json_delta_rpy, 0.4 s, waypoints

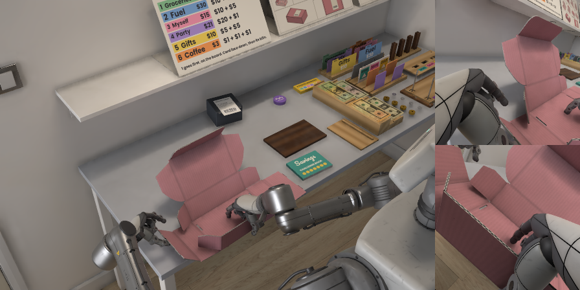R 603 8 9, 9 3 -100, 98 20 10, 56, tips 11 5 134, 16 108 133, 7 47 80, -11 44 71. L 695 242 65, -19 -73 -65, -92 36 -13, 43, tips 12 -9 134, 16 -90 136, 7 -47 80, -11 -44 71. Base. Camera -199 664 1198, 63 -45 -63, -60 -80 -3

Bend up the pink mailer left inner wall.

{"right": {"position": {"x": -7.4, "y": -1.2, "z": -20.7}, "rotation": {"roll": -1.8, "pitch": 4.9, "yaw": 0.1}, "grip": 0.40, "thumb": {"thumb_x": 0.0, "thumb_y": 0.8, "thumb_z": 0.5}, "index": {"index_x": 4.5, "index_y": -43.3, "index_z": -1.0}, "middle": {"middle_x": 0.0, "middle_y": 0.0, "middle_z": 0.1}, "ring": {"ring_x": 0.0, "ring_y": 0.0, "ring_z": -0.1}}, "left": {"position": {"x": 34.7, "y": -8.9, "z": -11.6}, "rotation": {"roll": -1.8, "pitch": 15.1, "yaw": 6.4}, "grip": 0.45, "thumb": {"thumb_x": 0.2, "thumb_y": 1.1, "thumb_z": 0.0}, "index": {"index_x": 0.0, "index_y": -3.5, "index_z": 0.0}, "middle": {"middle_x": 0.0, "middle_y": 0.0, "middle_z": 0.1}, "ring": {"ring_x": 0.0, "ring_y": 0.0, "ring_z": 0.1}}, "base": {"forward": 0.2, "left": 0.0, "turn_left": 0.0}}
